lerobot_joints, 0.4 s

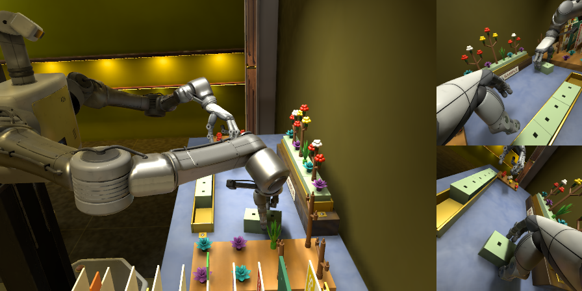R joints 76 52 -74 73 119 -58 -52, 743 -209 34, 1 0 -100, 20 98 0, 67, tips 12 9 134, 25 92 135, 7 92 135, -11 43 71. L joints 41 51 -31 120 64 -66 45, 630 141 112, -9 -41 -91, -92 39 -9, 62, tips 12 -12 134, 25 -89 136, 7 -90 135, -11 -44 71. Torso joints 628. Base. Camera 640 -918 586, -2 91 -42, 100 0 -5
{"right_j1.pos": 76.1, "right_j2.pos": 51.5, "right_j3.pos": -74.2, "right_j4.pos": 73.0, "right_j5.pos": 118.7, "right_j6.pos": -57.7, "right_j7.pos": -52.2, "right_grip.pos": 65, "right_thumb_x.pos": 11.8, "right_thumb_y.pos": 9.2, "right_thumb_z.pos": 134.1, "right_index_x.pos": 25.4, "right_index_y.pos": 92.3, "right_index_z.pos": 135.4, "right_middle_x.pos": 7.0, "right_middle_y.pos": 92.5, "right_middle_z.pos": 135.5, "right_ring_x.pos": -10.8, "right_ring_y.pos": 43.4, "right_ring_z.pos": 71.1, "left_j1.pos": 41.2, "left_j2.pos": 51.4, "left_j3.pos": -30.8, "left_j4.pos": 120.0, "left_j5.pos": 64.1, "left_j6.pos": -66.0, "left_j7.pos": 44.7, "left_grip.pos": 60, "left_thumb_x.pos": 12.2, "left_thumb_y.pos": -11.8, "left_thumb_z.pos": 133.9, "left_index_x.pos": 25.2, "left_index_y.pos": -89.5, "left_index_z.pos": 135.7, "left_middle_x.pos": 7.3, "left_middle_y.pos": -90.1, "left_middle_z.pos": 135.0, "left_ring_x.pos": -11.1, "left_ring_y.pos": -43.9, "left_ring_z.pos": 71.1, "t1.pos": 628.4, "forward.pos": 0.0, "left.pos": 0.0, "turn_left.pos": 0.0}

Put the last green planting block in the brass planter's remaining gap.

{"right_j1.pos": 76.1, "right_j2.pos": 51.5, "right_j3.pos": -74.2, "right_j4.pos": 73.0, "right_j5.pos": 118.7, "right_j6.pos": -57.7, "right_j7.pos": -52.2, "right_grip.pos": 53, "right_thumb_x.pos": 12.8, "right_thumb_y.pos": 14.2, "right_thumb_z.pos": 134.1, "right_index_x.pos": 25.4, "right_index_y.pos": 85.0, "right_index_z.pos": 135.4, "right_middle_x.pos": 7.0, "right_middle_y.pos": 85.2, "right_middle_z.pos": 135.5, "right_ring_x.pos": -10.8, "right_ring_y.pos": 44.2, "right_ring_z.pos": 70.5, "left_j1.pos": 41.2, "left_j2.pos": 51.4, "left_j3.pos": -30.8, "left_j4.pos": 120.0, "left_j5.pos": 64.1, "left_j6.pos": -66.0, "left_j7.pos": 44.7, "left_grip.pos": 60, "left_thumb_x.pos": 12.6, "left_thumb_y.pos": -11.9, "left_thumb_z.pos": 133.9, "left_index_x.pos": 25.2, "left_index_y.pos": -89.5, "left_index_z.pos": 135.7, "left_middle_x.pos": 7.3, "left_middle_y.pos": -90.2, "left_middle_z.pos": 135.0, "left_ring_x.pos": -11.2, "left_ring_y.pos": -44.1, "left_ring_z.pos": 70.8, "t1.pos": 628.4, "forward.pos": -0.1, "left.pos": 0.1, "turn_left.pos": 0.0}
